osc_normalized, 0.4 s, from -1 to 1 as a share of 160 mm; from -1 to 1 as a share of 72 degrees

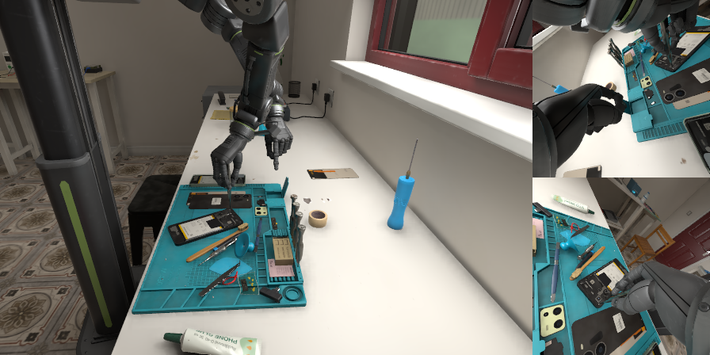R 281 -218 833, 0 -4 -100, -88 -48 2, 2, tips 13 32 104, 21 47 105, 5 47 106, -8 35 52, -18 33 47. L 421 -119 842, -6 0 -100, -13 99 1, 0, tips 28 -65 79, 24 -89 104, 5 -33 54, -8 -32 49, -18 -31 46. Base. Camera 189 -866 1180, 24 86 -45, 96 -26 2

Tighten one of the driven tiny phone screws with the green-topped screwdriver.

[-0.005, 0.003, -0.011, 0.000, 0.000, 0.000, 1.00, 0.000, 0.000, 0.000, 0.000, 0.000, 0.000, 0.000, 0.000, 0.000, 0.000, 0.000, 0.000, 0.000, 0.000, 0.000, 0.000, 0.000, 0.000, 0.000, 0.000, 0.000, 1.00, 0.000, 0.000, 0.000, 0.000, 0.000, 0.000, 0.000, 0.000, 0.000, 0.000, 0.000, 0.000, 0.000, 0.000, 0.000, 0.000, 0.000, 0.000]
